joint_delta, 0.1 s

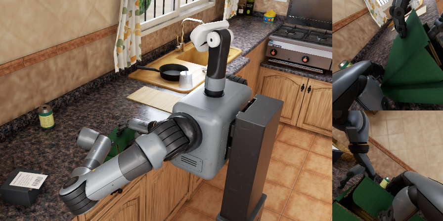R joints 4 41 -59 128 -45 -58 75, 456 -34 1007, 58 12 -81, 79 17 59, 39, tips 17 20 124, 26 75 125, 6 75 125, -15 78 120. L joints 35 57 -60 116 41 -41 26, 538 74 939, 7 -9 -99, -70 71 -11, 74, tips 16 -1 124, 28 -92 125, 6 -93 125, -17 -93 121. Torso joints 748. Base. Camera -344 917 1866, 46 -73 -50, -84 -55 4

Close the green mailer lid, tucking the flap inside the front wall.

R483503500479449527542485t500504500i500497500m500497500r500500500 L501500500499500500500501t500500500i500500500m500500500r500500500 B500500500
